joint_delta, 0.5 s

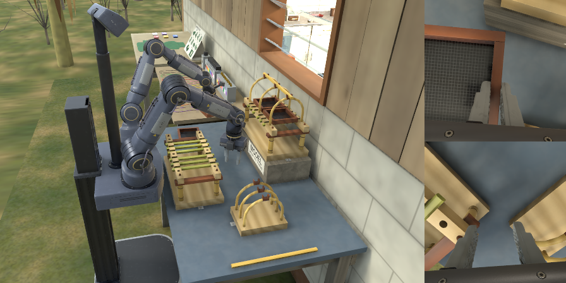R joints -12 29 -7 96 -19 59 -36, 478 -195 225, 0 1 -100, 79 -61 -1, 44. L joints -3 25 -12 98 -25 37 18, 538 309 227, 33 7 -94, 20 -98 0, 11. Torso joints 572. Base. Camera 53 -1481 1093, 22 84 -50, 97 -24 1

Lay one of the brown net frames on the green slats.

R652529510373500547137500 L320418459692379469716489 B500500500
